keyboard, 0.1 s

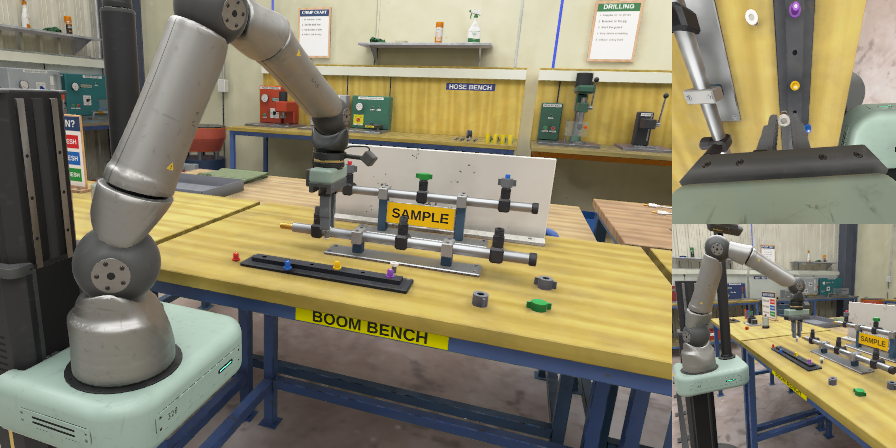R -9 265 1017, 0 100 0, -30 0 -95, 17. Base. Camera 372, 1 25 97, 100 -4 0

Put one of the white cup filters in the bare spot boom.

> a3 r8 w22 x3
